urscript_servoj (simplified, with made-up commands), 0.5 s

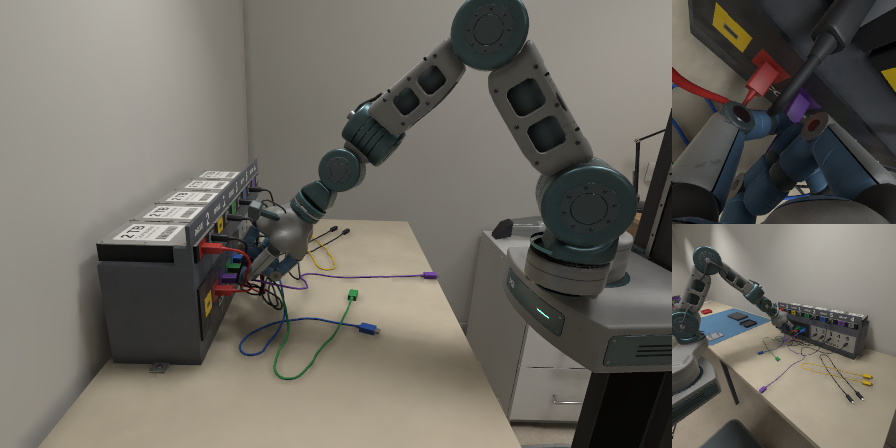R joints -46 71 28 115 -12 -3 74, 673 -31 95, 65 -7 -76, -9 -100 1, 0, tips 0 -6 155, -23 0 95, 0 12 156, 16 0 125. Torso joints 574. Base. Camera 574 665 434, -9 -94 -33, -100 8 3
servoj([-0.8063, 1.2409, 0.4874, 2.0134, -0.2168, -0.0438, 1.2902])
rq_move(255)
set_thumb([0.000, -0.006, 0.155])
set_index([-0.023, 0.000, 0.095])
set_middle([0.000, 0.012, 0.156])
set_ring([0.016, 0.000, 0.125])
set_torso([0.574])
set_base([0.000, 0.000, 0.0000])

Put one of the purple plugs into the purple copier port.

servoj([-0.8087, 1.2485, 0.4833, 2.0259, -0.2207, -0.0504, 1.2825])
set_thumb([0.000, -0.008, 0.155])
set_index([-0.024, 0.000, 0.096])
set_middle([0.000, 0.013, 0.157])
set_ring([0.018, 0.000, 0.122])
set_base([0.000, 0.000, -0.0001])
